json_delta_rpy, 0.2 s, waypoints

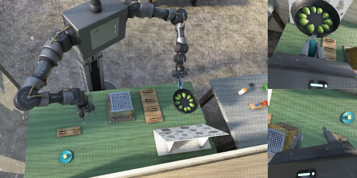R 427 -347 255, 42 0 -91, 0 -100 0, 70. L 629 345 257, 66 -38 -65, -50 -87 0, 21. Base. Camera 838 -496 1460, -30 38 -87, 65 75 11

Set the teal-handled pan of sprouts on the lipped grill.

{"right": {"position": {"x": -0.6, "y": 0.2, "z": -0.4}, "rotation": {"roll": 0.2, "pitch": -0.2, "yaw": -0.1}}, "left": {"position": {"x": -43.9, "y": -76.7, "z": 20.1}, "rotation": {"roll": -0.5, "pitch": -0.8, "yaw": -0.3}, "grip": 0.00}, "base": {"forward": 0.3, "left": 0.0, "turn_left": 0.1}}
